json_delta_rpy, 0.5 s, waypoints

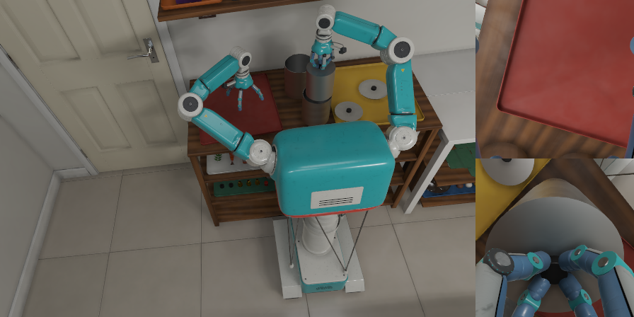R 392 -28 318, 0 -1 -100, 1 100 -1, 14, tips 0 -14 121, 14 0 122, 0 14 122, -14 0 122. L 400 299 188, -1 0 -100, 34 94 0, 126, tips 0 79 119, 79 0 119, 0 -79 119, -79 0 119. Base. Camera -740 289 1267, 60 5 -80, -6 -99 -11

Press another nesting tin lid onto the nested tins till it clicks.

{"right": {"position": {"x": 3.0, "y": 1.6, "z": -104.4}, "rotation": {"roll": 1.1, "pitch": -1.5, "yaw": 0.0}, "grip": 0.00, "thumb": {"thumb_x": 1.0, "thumb_y": 28.9, "thumb_z": -23.9}, "index": {"index_x": -40.0, "index_y": -1.0, "index_z": -39.5}, "middle": {"middle_x": 3.0, "middle_y": -40.0, "middle_z": -40.0}, "ring": {"ring_x": 36.1, "ring_y": -1.0, "ring_z": -29.1}}, "left": {"position": {"x": -0.3, "y": -0.1, "z": 0.2}, "thumb": {"thumb_x": 0.0, "thumb_y": 0.1, "thumb_z": -0.3}, "index": {"index_x": 0.3, "index_y": 0.0, "index_z": -0.2}, "middle": {"middle_x": 0.0, "middle_y": -0.4, "middle_z": -0.3}, "ring": {"ring_x": -0.6, "ring_y": 0.0, "ring_z": -0.6}}, "base": {"forward": 0.1, "left": 0.0, "turn_left": 0.0}}
